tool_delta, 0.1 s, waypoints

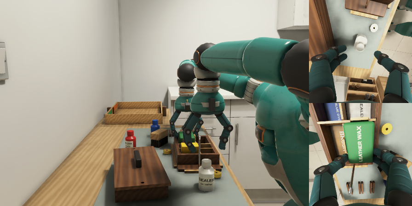R 116 296 1022, -2 100 -4, -100 -2 2, 55, tips 0 -36 145, 12 36 147, -12 36 147. L 137 237 703, 0 100 0, 99 0 12, 66, tips 0 42 145, 12 -41 146, -12 -41 146. Base. Camera 1197, 0 17 99, 100 2 0

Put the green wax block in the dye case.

R500500488500500500527t500483500i500516500m500516500 L501500500500500501500t500500500i500499500m500499500 B500500500
